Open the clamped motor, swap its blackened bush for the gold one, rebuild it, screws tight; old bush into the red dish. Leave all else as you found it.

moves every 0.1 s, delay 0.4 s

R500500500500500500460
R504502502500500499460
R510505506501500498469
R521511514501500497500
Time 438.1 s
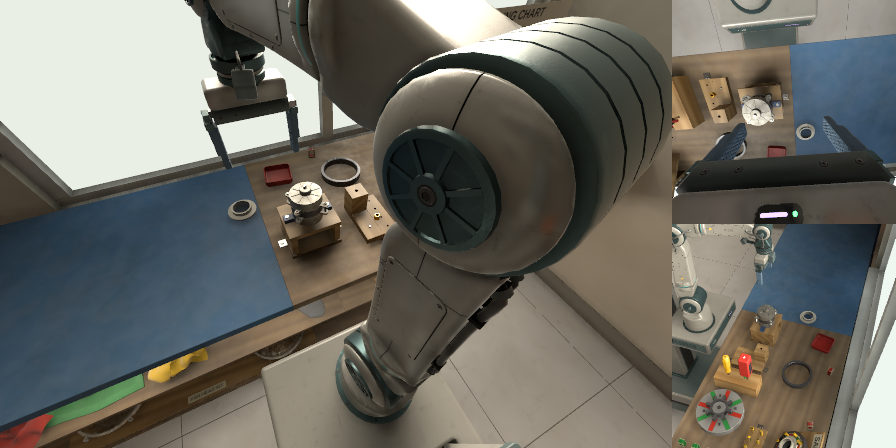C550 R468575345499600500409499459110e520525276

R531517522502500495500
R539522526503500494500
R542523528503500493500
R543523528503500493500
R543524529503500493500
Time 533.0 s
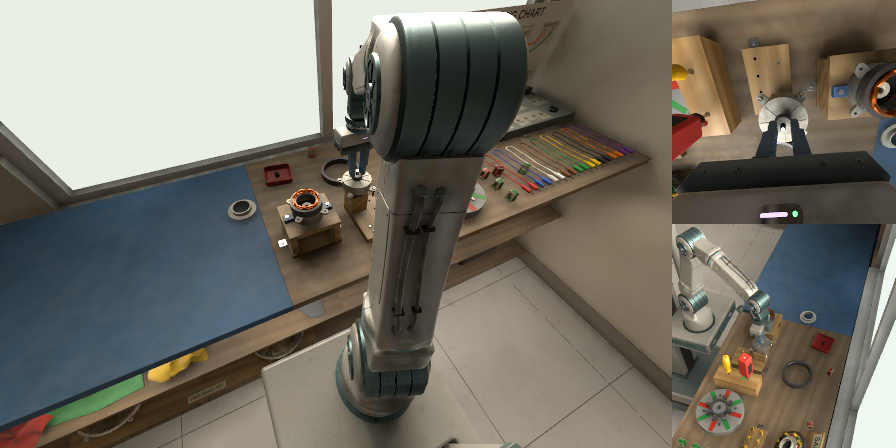C550 R514614382500600500408500462018e519528300

R500501500500500500482
hold
hold
hold
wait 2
R500494500
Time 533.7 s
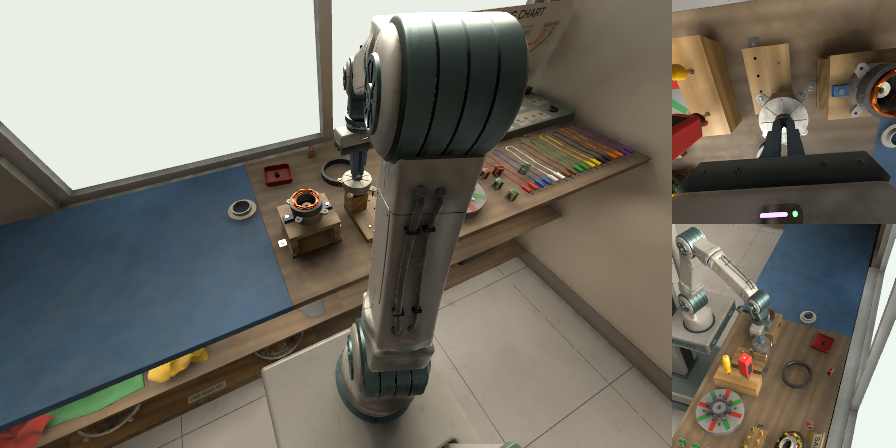C550 R514614382500600500408500462007e519528299

R500485500
R500468500
R500454500
R500445500
R499443500
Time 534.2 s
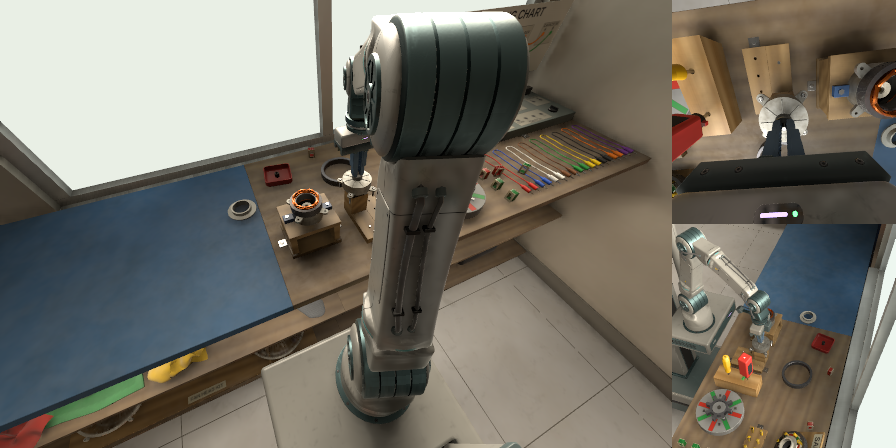C550 R514613382500600500408500462007e519528299

R494444496
R487448491
R474460482
R463474474
R455489468500499500500
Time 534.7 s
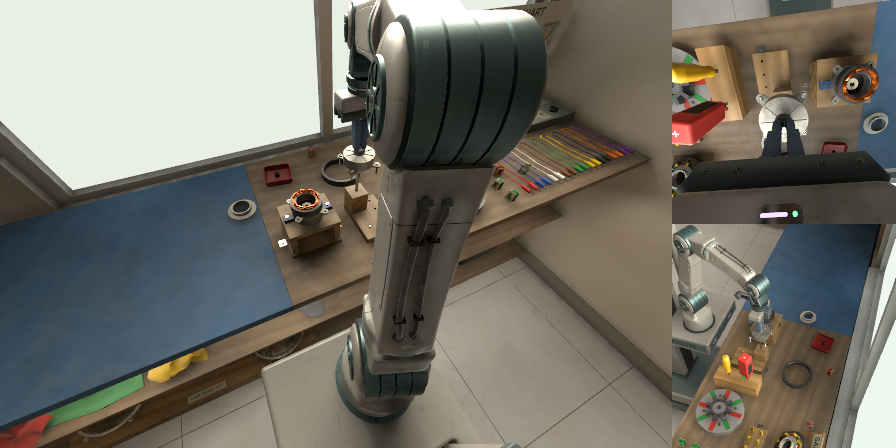C550 R514588382500600500408500461007e519527295

R454498467
R457502470500499500500
R463502474
R474501481
R484500488
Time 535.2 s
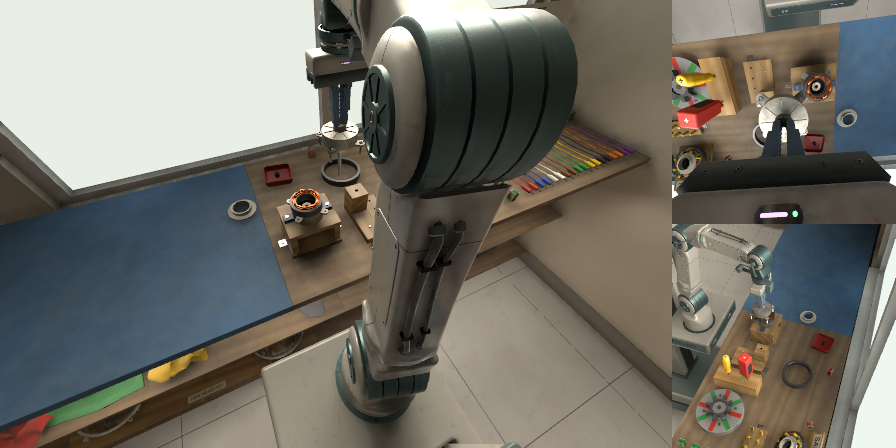C550 R497574370500600500408500461007e518526285

R492499494
hold
R500499500500499500500
hold
hold
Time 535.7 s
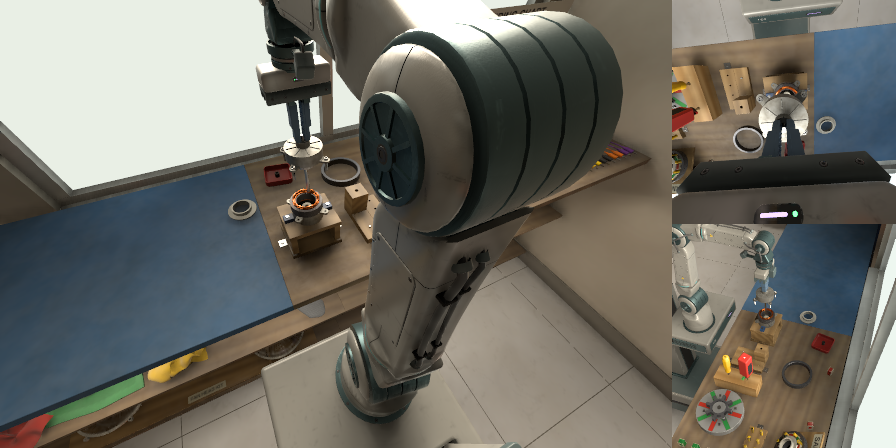C550 R483575360500600500408500460007e517525280

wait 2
R500504500
R500511500
R500518499
R500521499
R500519500
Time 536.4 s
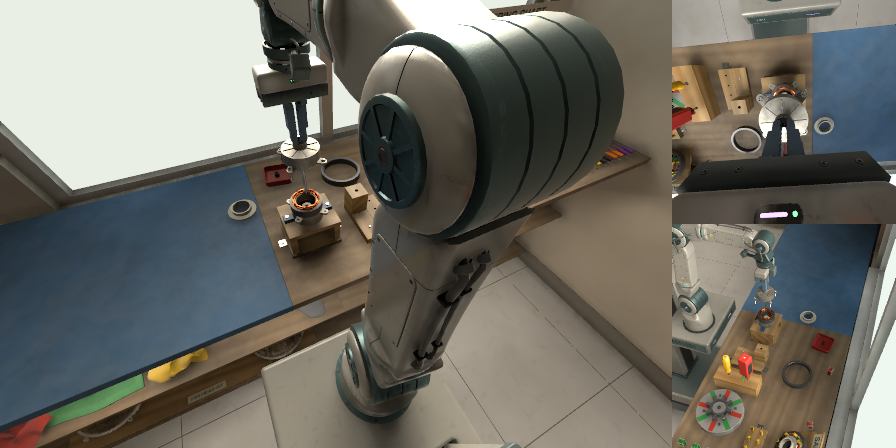C550 R482576359500600500409500459007e517525280

R500515500
R500510500
R500507499
hold
R500500500
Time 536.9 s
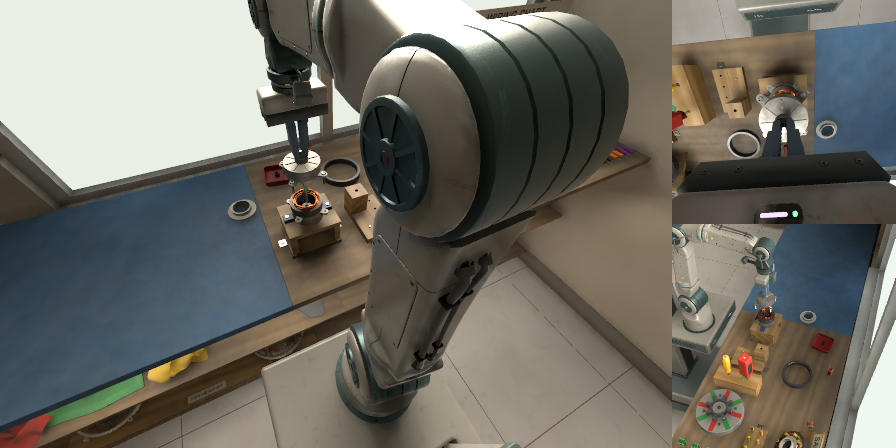C550 R482585359500600500409500459007e517525280

hold
hold
hold
hold
hold
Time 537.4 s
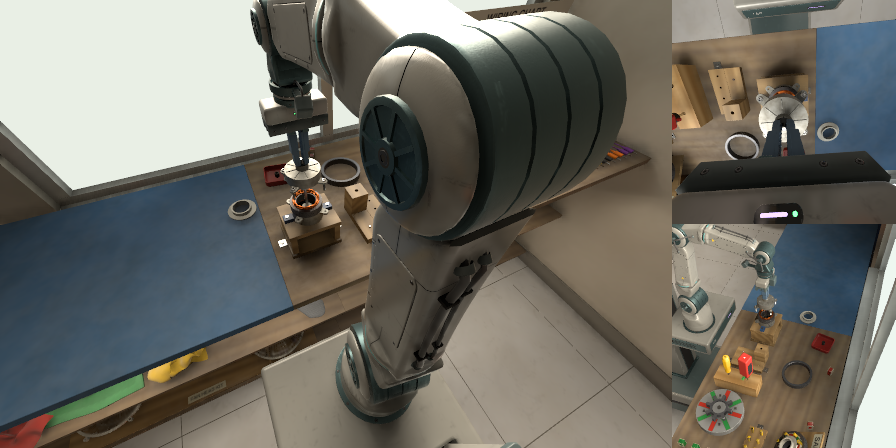C550 R482588359500600500409500459007e517525280

R500507500
R500516500
R500528499500499500500
R500533499
R500529499
R500519500
R500512500
R500509500
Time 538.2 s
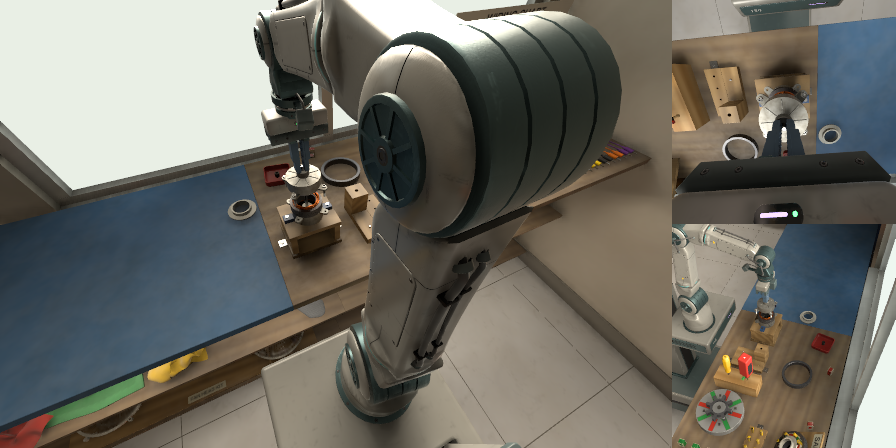C550 R482597359500600500409500459007e517525281

hold
R500500499
hold
hold
R500501500500500500513
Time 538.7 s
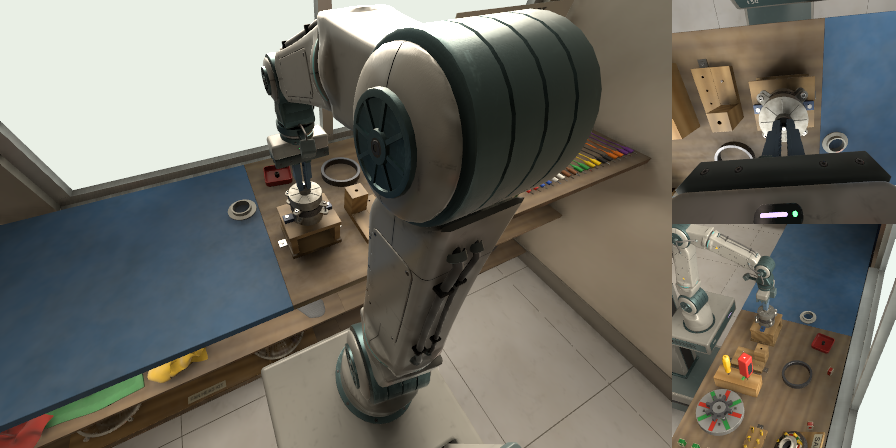C550 R482606360500600500409500459007e517526283

hold
hold
hold
hold
hold
R500493500
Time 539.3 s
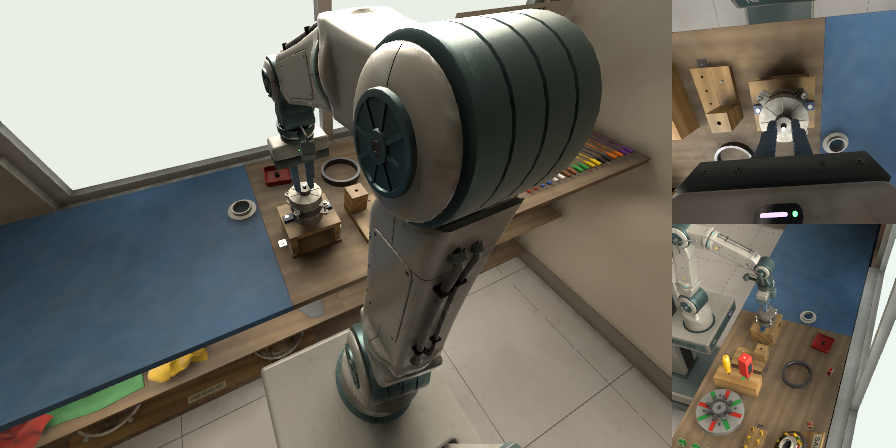C550 R482606360500600500409500459020e517526283

R501483500
R505468503
R512459507
R524462513499501502500
R536472518497500505540
R544486523497500506540
R547495525497500505540
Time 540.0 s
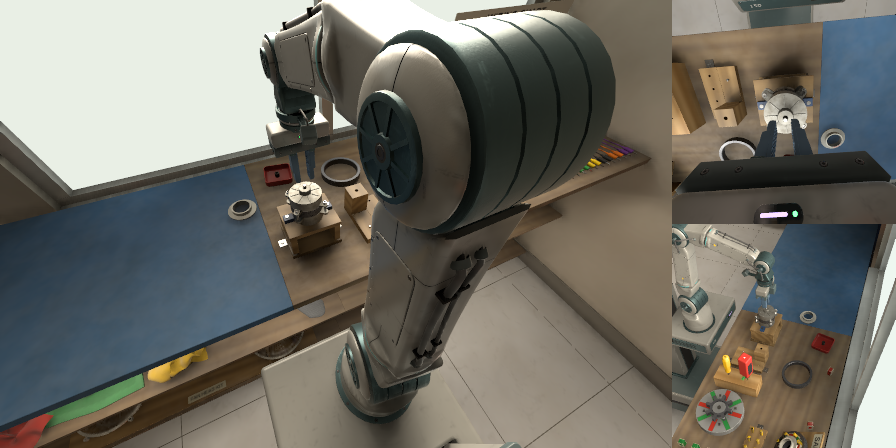C550 R484595361500600500409500459020e517525281

R548500525497500505540
R548500525498500505540
R548500525498500505540
R548499524498500505524
R548500525497501505500
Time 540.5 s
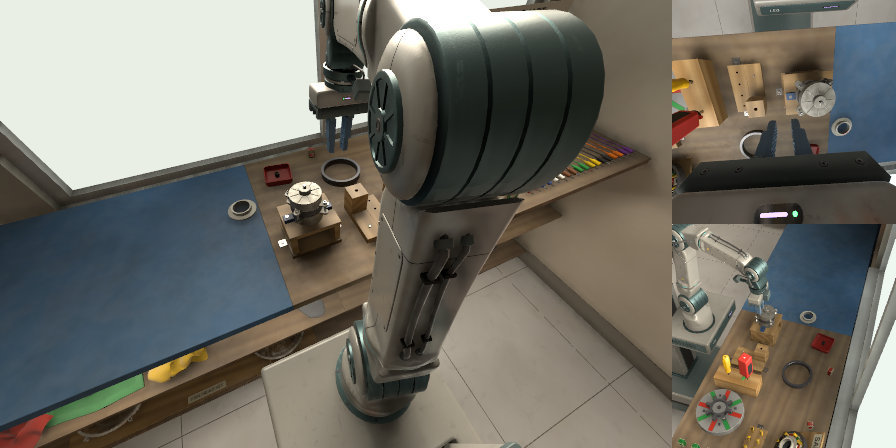C550 R506587372491599496409490459020e519526288

R548500525497501505500
R547500525498500505500
R547500525498500505500
R548500524498500505500e525519539
R548500525498500505500
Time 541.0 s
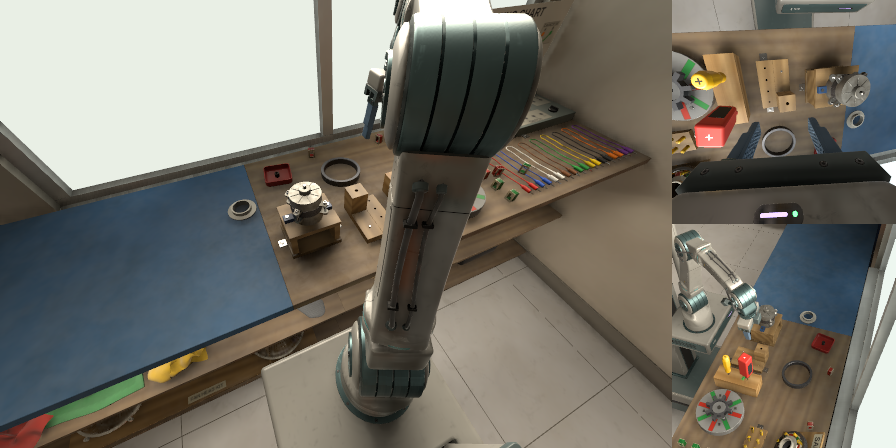C550 R533586386480598491411478460068e523530305

R548500525498501505500
R546502524497501505500
R541508522497500505500
R535517518498500505500
R523529513499500504500
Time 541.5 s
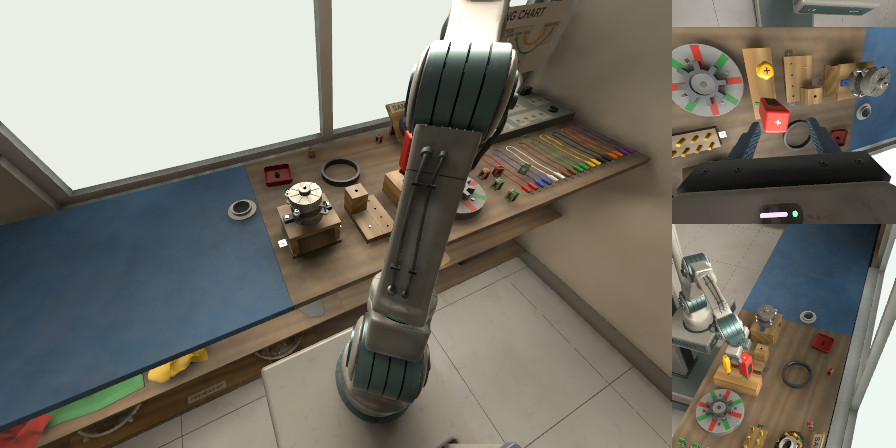C550 R555586397472595488413470461068e536541326

R513539508
R503543502
R497540499
R496529498
R497518499
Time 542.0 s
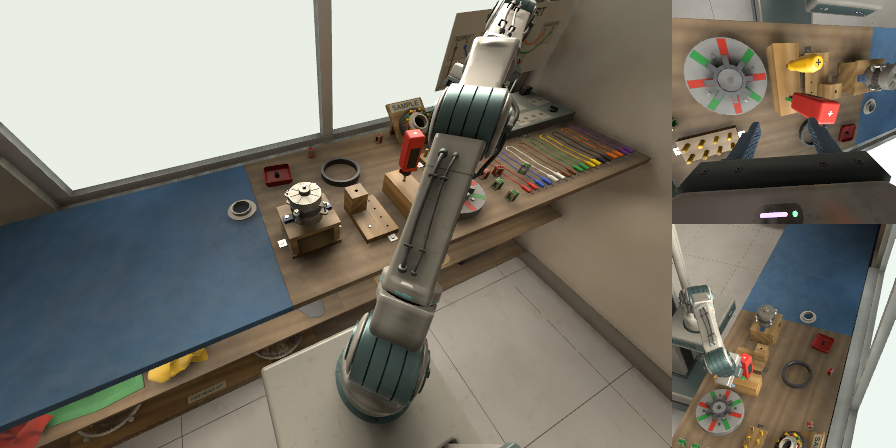C550 R571597406465592485416462462068e549556339

R499508499
hold
R500500500
hold
hold
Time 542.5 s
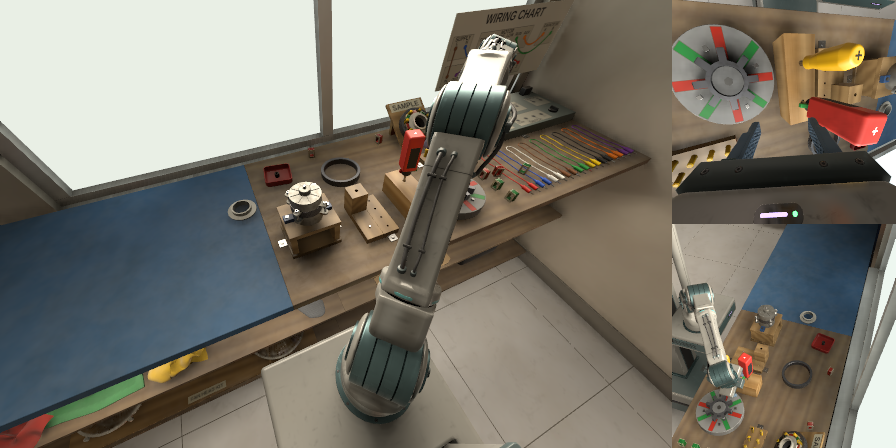C550 R570610405465593485415462462068e547554338

R499504498500502500500
R498509496500505500500
R496516493500510500500
R496520491500513499500
R496521490500513499500
R496517492500510500500
R497514495500506500500
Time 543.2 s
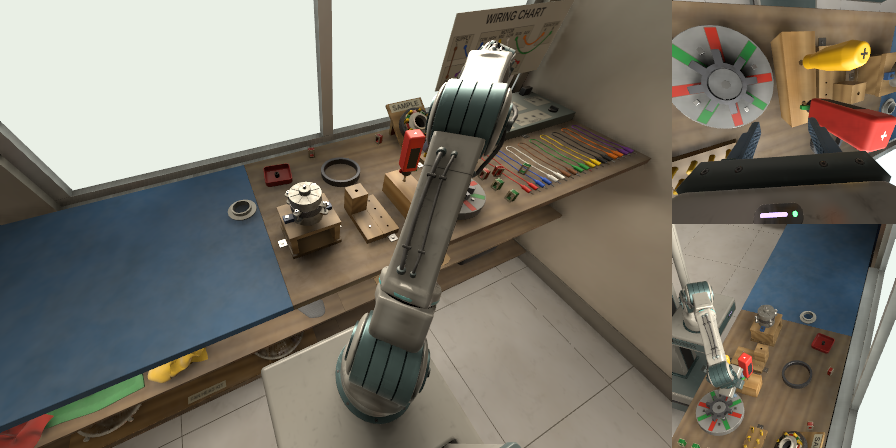C550 R569614404464593487413462469068e546552336

R498512498500503500500
R499512499
R499512499
R497509499
R494510499
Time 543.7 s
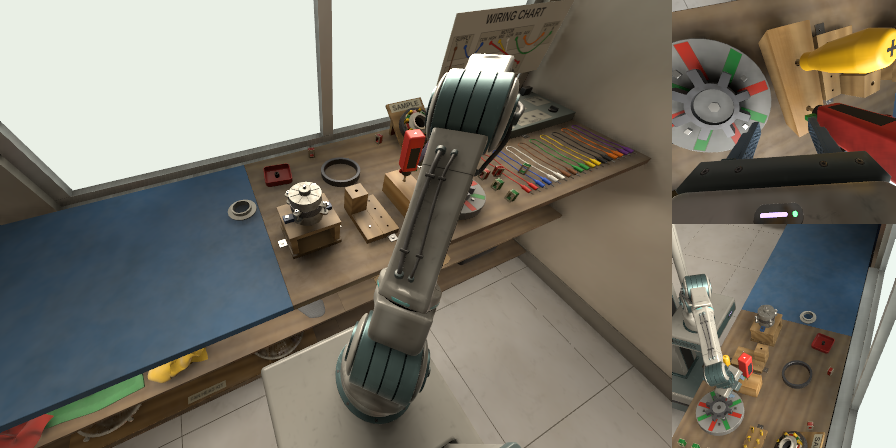C550 R567624401463593493409462483068e544549333

R493509500
R494508500
hold
hold
hold
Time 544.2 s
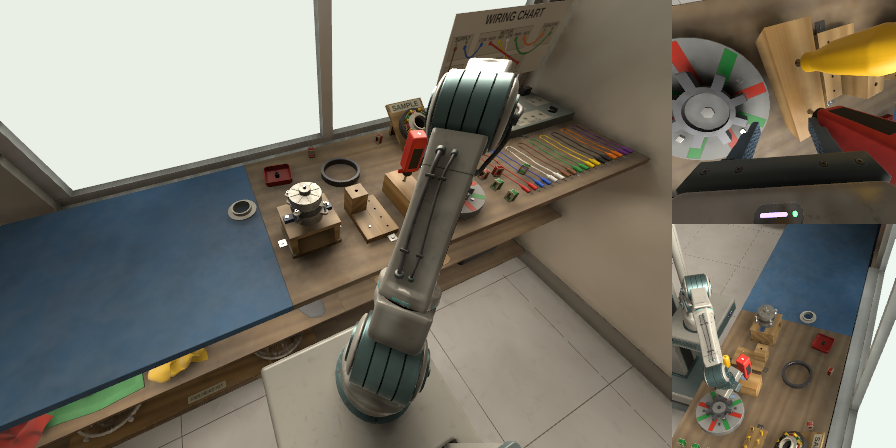C550 R566625400461592493410461483068e545549333

R500502500
R503495501
R507485502
R510475502
R510470502
R507468502
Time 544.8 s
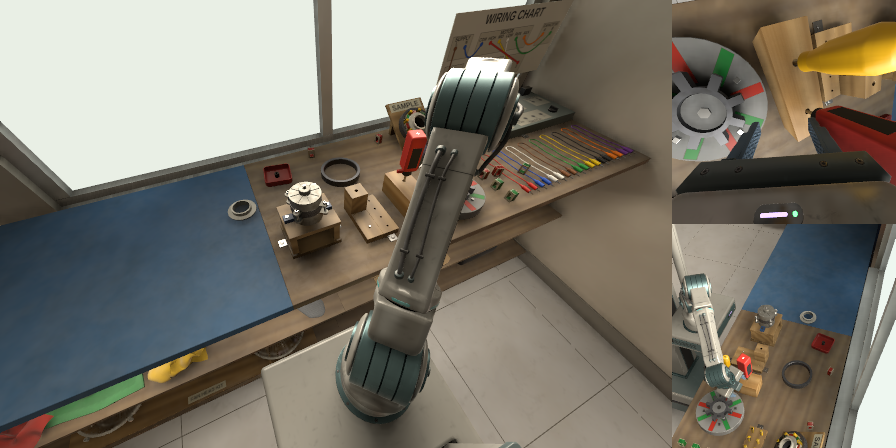C550 R566624400461592493410461483068e544548332

R504460501
R502454499500501500500
R498460497
R493471496500500499500
R489479496501499495500
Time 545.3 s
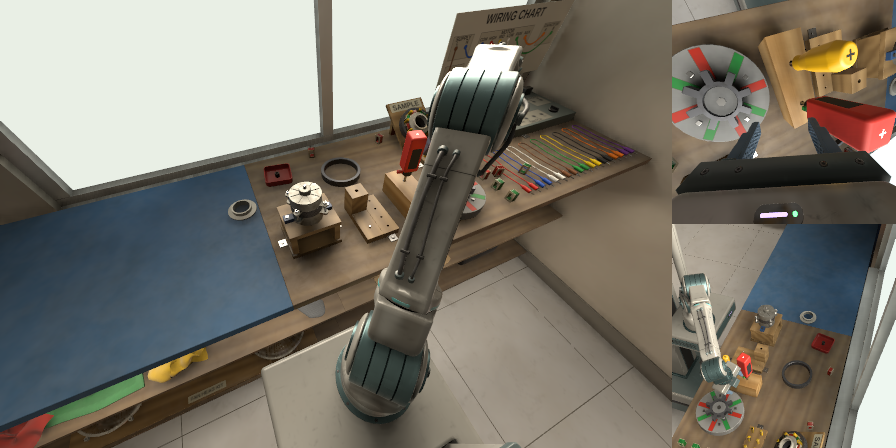C550 R569609401463593493409462483068e545548331

R487483495502500490500
R481485492503500485500
R474486489503500482500
R471487488503500482500
R472490489503500484500
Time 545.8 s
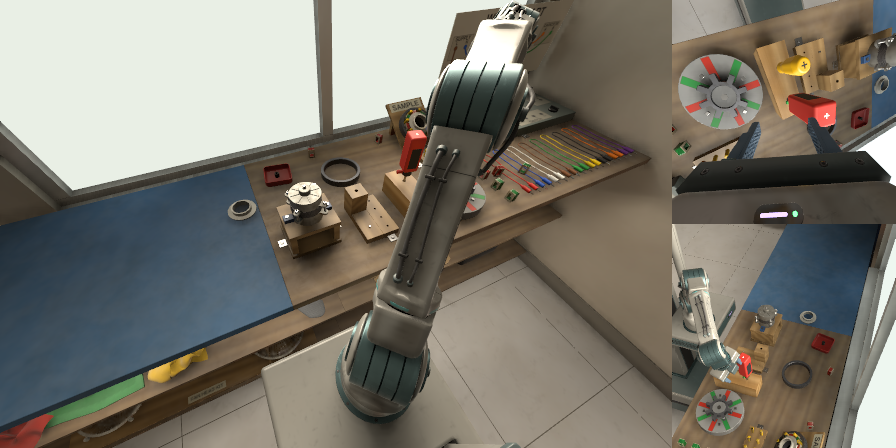C550 R566594399470595495406469483068e540543326

R480494492502499489500
R487497495501499493500
R495499498501500497500
hold
R500499500500500500500
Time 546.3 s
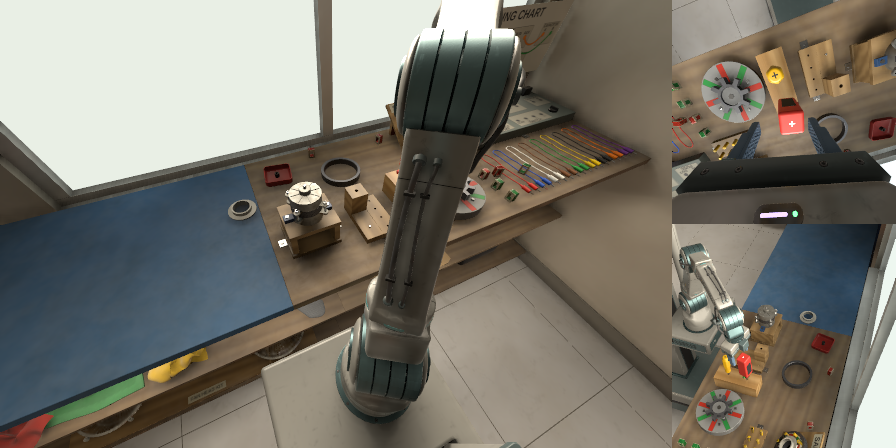C550 R553588394497600500402497482068e527533312

R500500500
hold
hold
hold
R499507502
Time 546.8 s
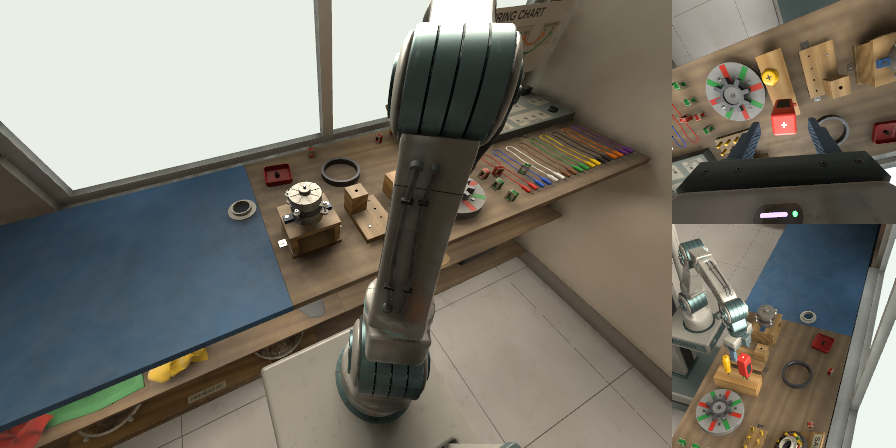C550 R552588393500600500402500482068e525532310

R499516504
R499531506
R499541507
R499544504
R499539502
R499528500
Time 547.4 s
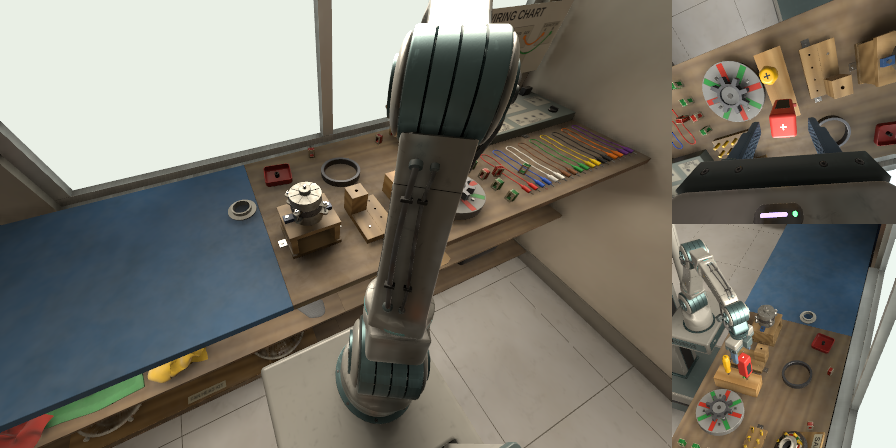C550 R551594395500600500402500482068e525533311

R500518500
R500508500
hold
hold
R500500500500500500460
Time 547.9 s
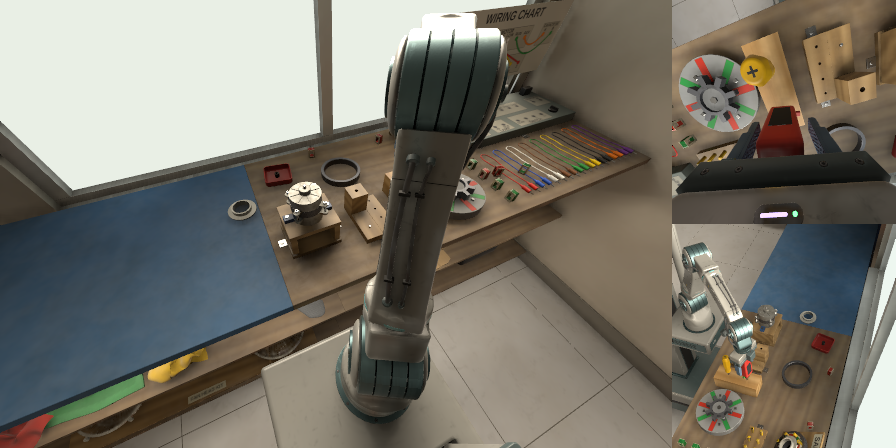C550 R551612396500600500402500482068e526534315

R500500500500500500460
R500500500500500500460
R500500499500500500490
R499500499500500500490
R500500500500500500490
hold
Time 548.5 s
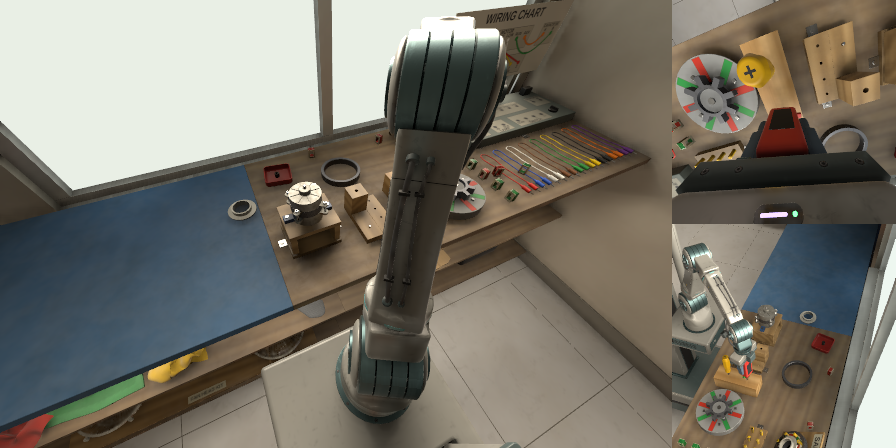C550 R551612396500600500402500482042e525534315

R500500500
hold
hold
hold
R500492500
R500483500
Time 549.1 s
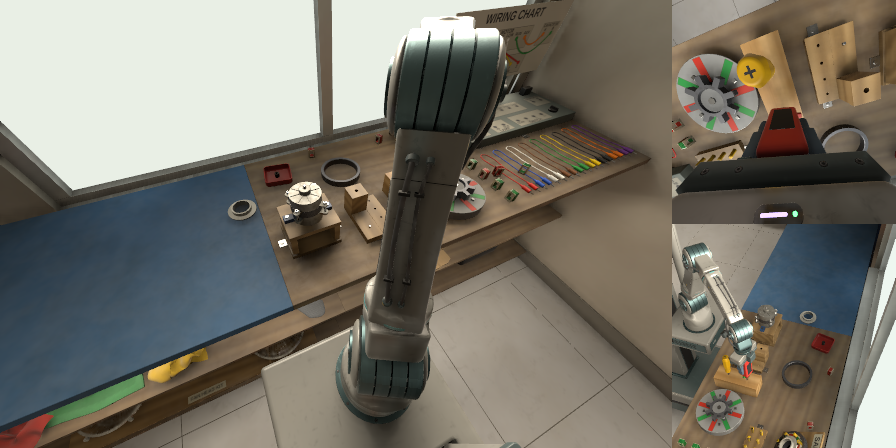C550 R551612396501600500402501482042e525534315

R500468500
R499456500
R497452498
R491456495
R479467487
R467476479
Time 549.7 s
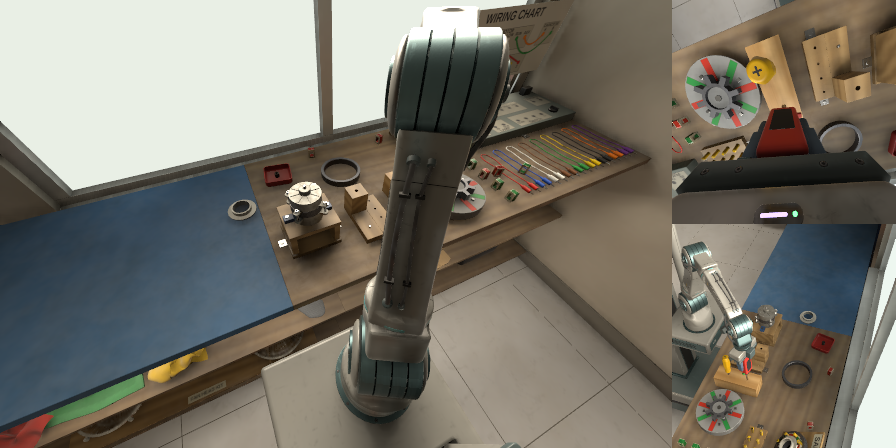C550 R551601396500600500402500482042e525533313

R460481474
R458482474
R457483474
R457483473
R457483473
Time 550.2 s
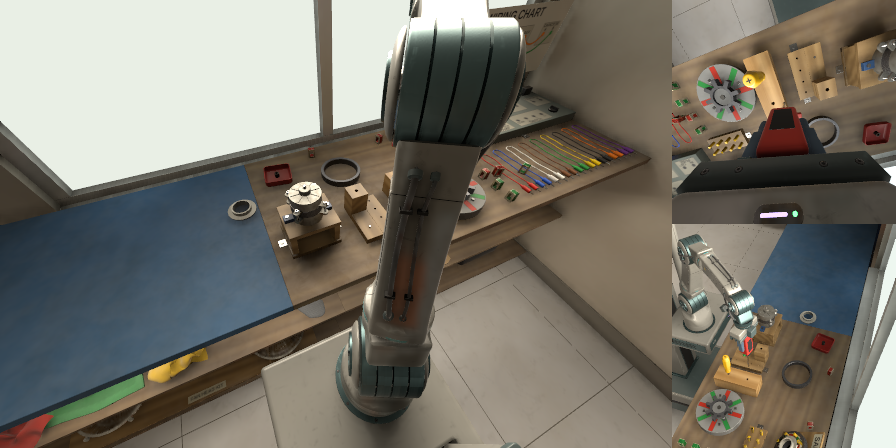C550 R537584387500600500402501482042e522529302

R457483474
R456483474
R457482473
R457482473
R458483474
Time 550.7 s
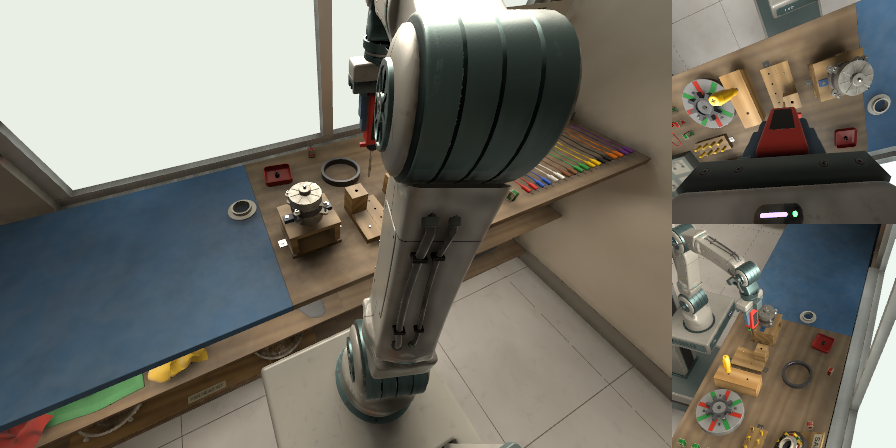C550 R516577374500600500402500482042e519526288

R462485477
R468487480
R478491486
R486494491
R494497496
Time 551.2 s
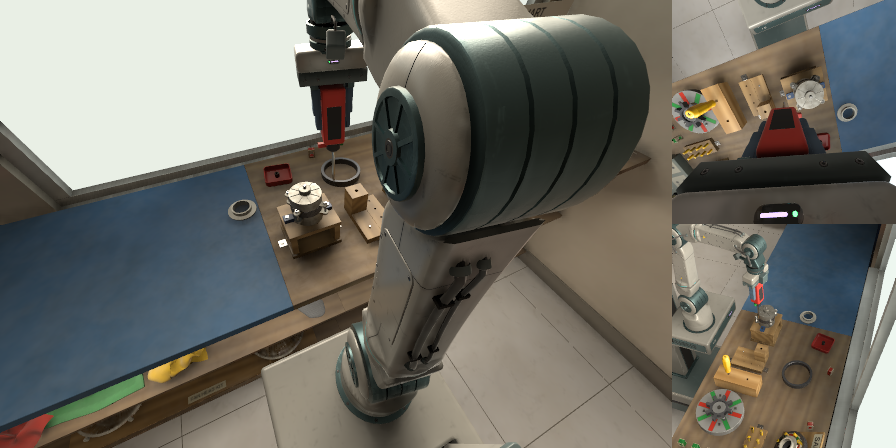C550 R495569361501600500402501482042e519525279

R498498499
hold
hold
hold
hold
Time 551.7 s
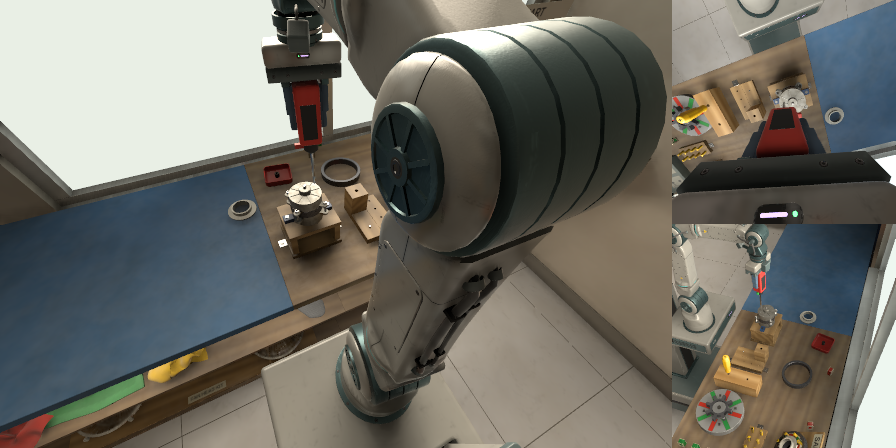C550 R488566357500600500402500482042e519525277

hold
R506504498499501500500
R511510496498501500500
R514519495498500500500
R512525495498500500500
R507524497
R503519499499500500500
R500514500
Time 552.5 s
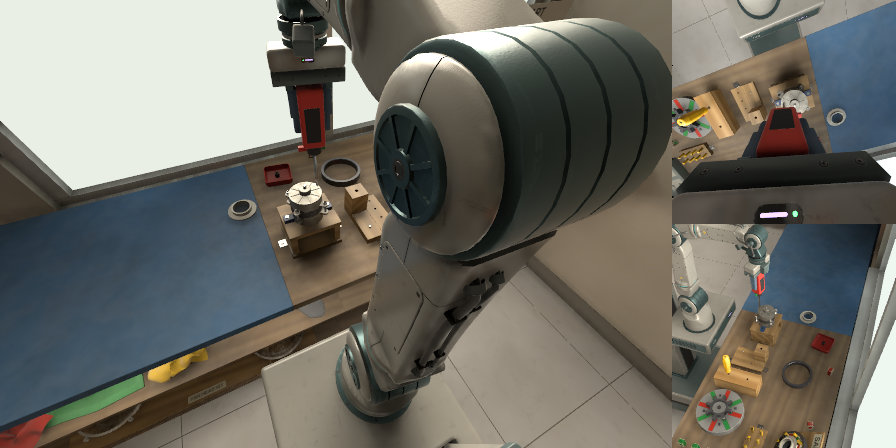C550 R491569356500600498402500482042e519525276

R500511500
R499512500
hold
hold
hold
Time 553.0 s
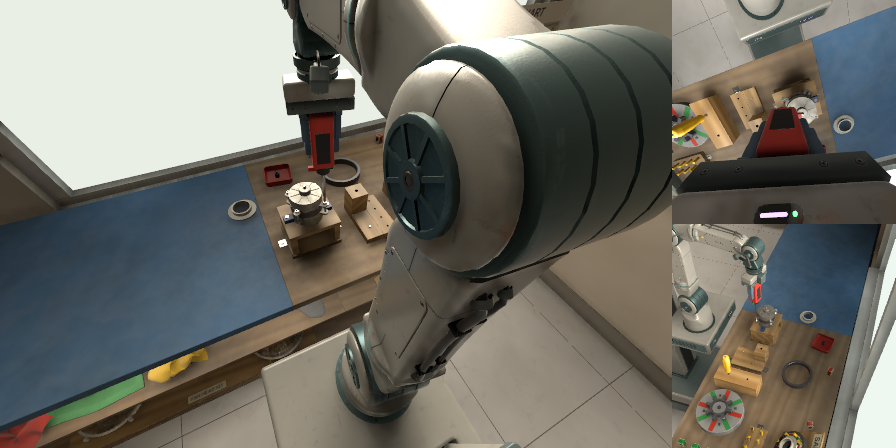C550 R493578355500600497402500482042e520525275

hold
hold
hold
hold
hold
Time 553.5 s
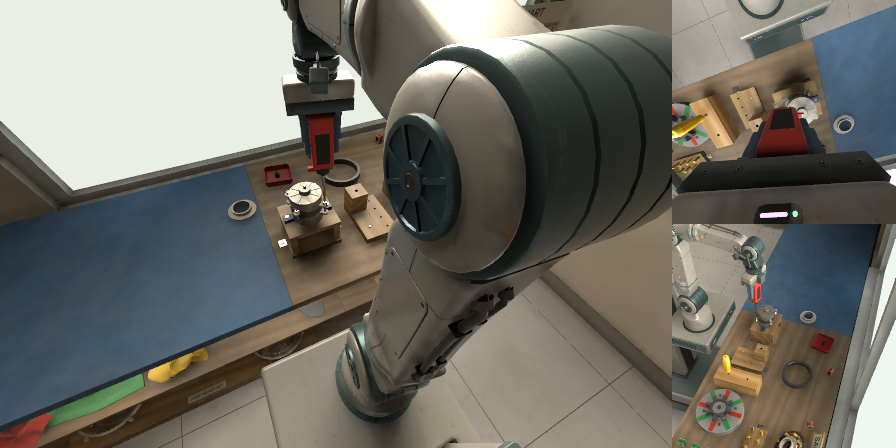C550 R493578355500600497402500482042e520525275

hold
hold
hold
hold
hold
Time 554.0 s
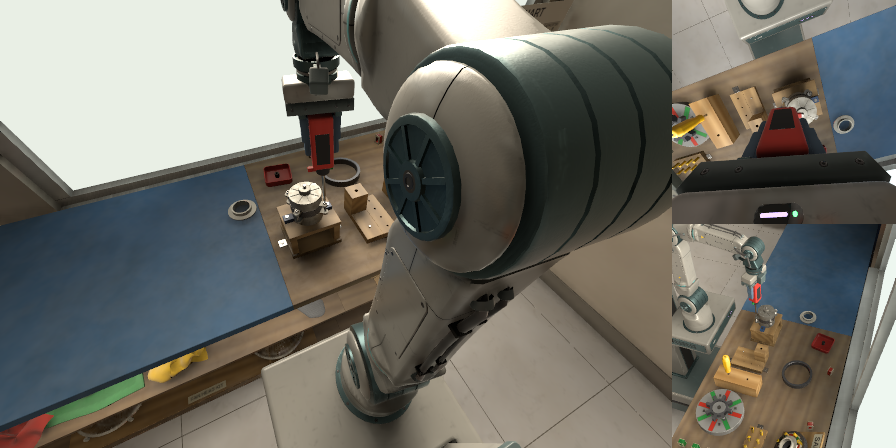C550 R493579355500600497402500482042e520525275

hold
R500501500
R499491501
R495474502
R488461504
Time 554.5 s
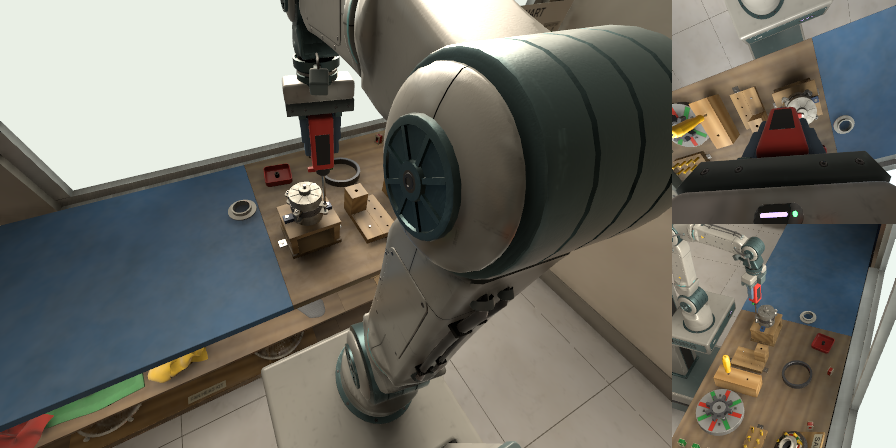C550 R493579355500600497402500482042e520525275

R473468510
R460484516
R455499518
R459508516
R471519510
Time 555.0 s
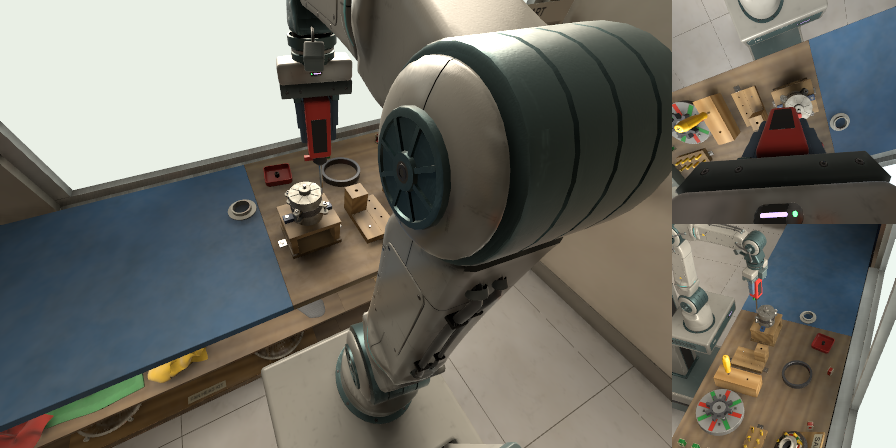C550 R490568356500600496402499482042e518525280

R484527506
R495527502
R499521500
R500515499
R500512499
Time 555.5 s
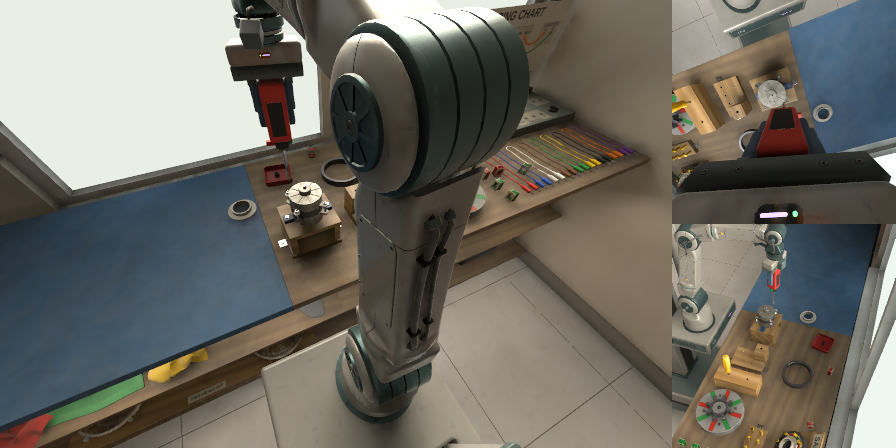C550 R471572363501600496402500482042e513527291

R499512500
R499512501
hold
hold
hold
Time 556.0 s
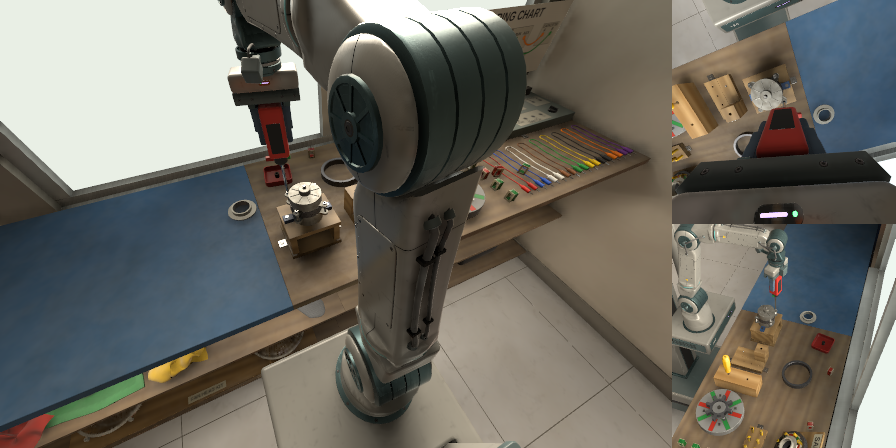C550 R470578364500600497402500482042e513527291

hold
hold
hold
hold
hold
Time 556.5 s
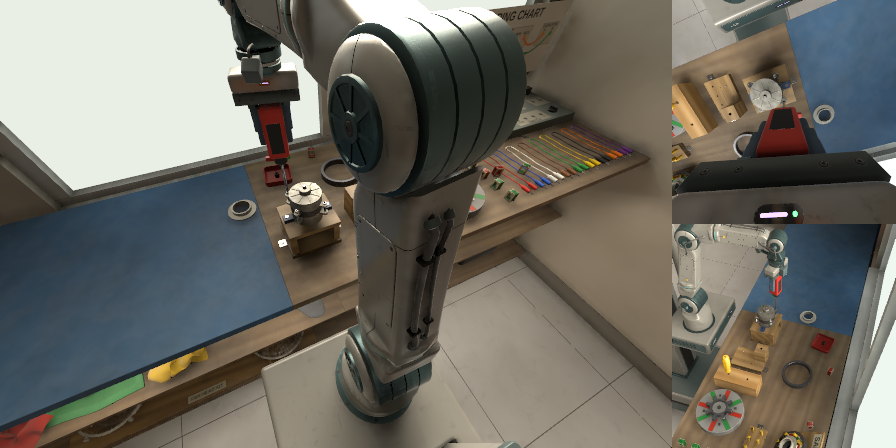C550 R470578364501600497402500482042e513527291

hold
hold
hold
hold
hold
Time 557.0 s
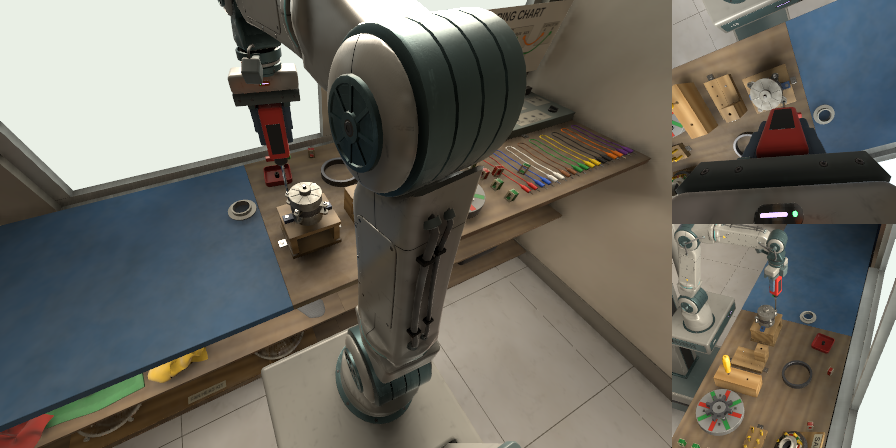C550 R470578364501600497402500482042e513527291

hold
hold
hold
hold
hold
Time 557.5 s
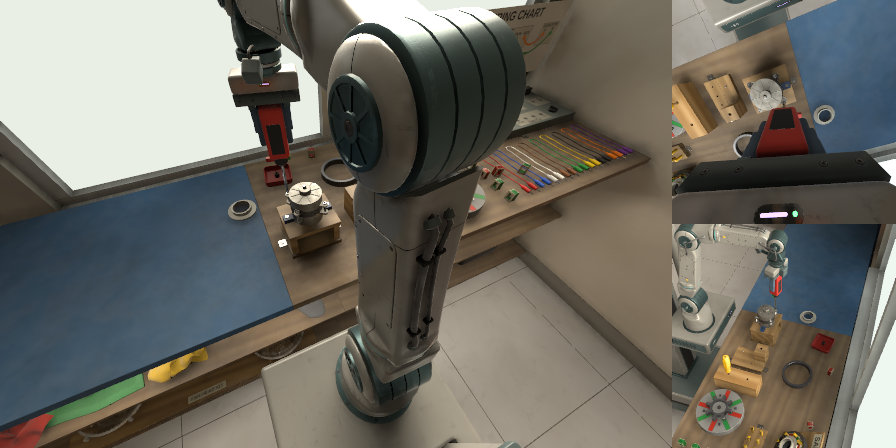C550 R470579364501600497402500482042e513527291

hold
hold
hold
hold
hold
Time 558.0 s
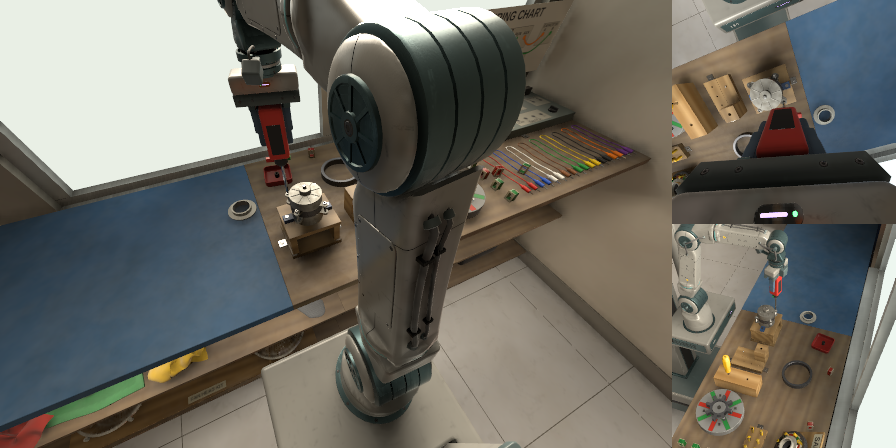C550 R470579364501600497402500482042e513527291

hold
hold
hold
hold
hold
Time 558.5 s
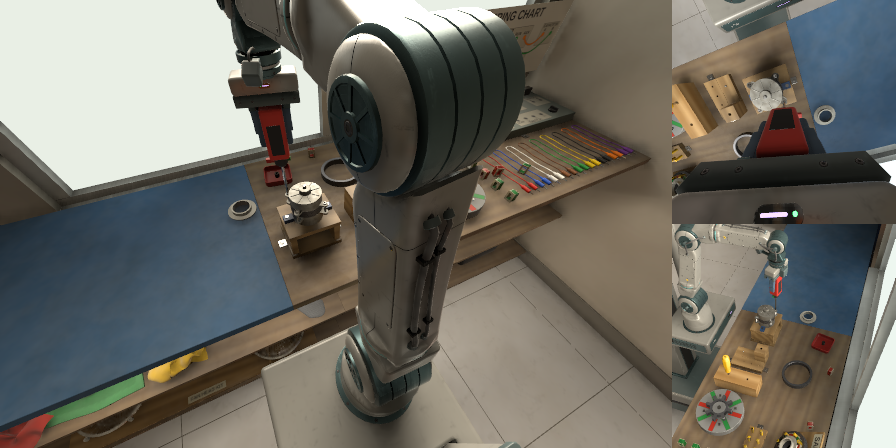C550 R470579364501600497402500482042e513527291

hold
hold
hold
hold
R499504500499499501500
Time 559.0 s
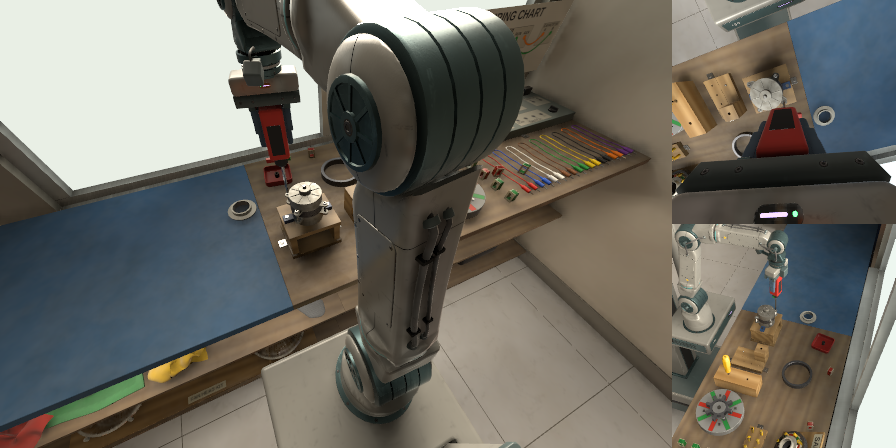C550 R470579364501600496402500480042e512527291

R499501500499496501500
R499497500499492501500
R500493500500491501500
R500489500500494501500
R501486500500499501500
R502480499500505500500
